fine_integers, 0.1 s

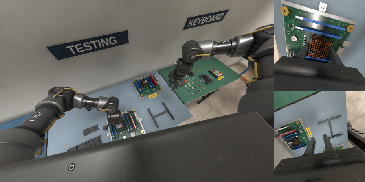R 442 -339 268, 0 0 -100, -99 -13 0, 28. L 313 81 64, 0 0 -100, 98 22 0, 66. Base. Camera 119 -15 812, 53 -11 -84, -20 -98 0
44195,-33906,26813,-23595,20735,63,2834,31325,8073,6448,19658,24477,-67,6565,0,0,0

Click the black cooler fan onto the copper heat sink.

44169,-33880,26807,-23596,20734,56,2834,31592,8372,8823,19672,24479,-62,6565,2,0,4
